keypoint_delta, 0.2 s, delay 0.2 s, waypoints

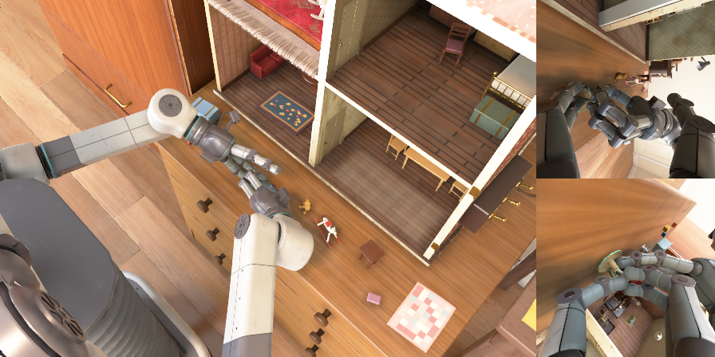R -30 919 539, -23 46 86, -75 -64 15, 0, tips 0 -6 129, 12 6 130, -12 5 129. L -21 873 527, 82 43 -38, 29 -89 -36, 118, tips 0 68 145, 12 -67 147, -12 -66 147. Camera 948, -1 86 51, 100 1 0

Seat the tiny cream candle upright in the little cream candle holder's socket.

R501498497501504497501505498t500502499i500498499m500500500 L499503501502494497498506502t500500500i500500500m500486495
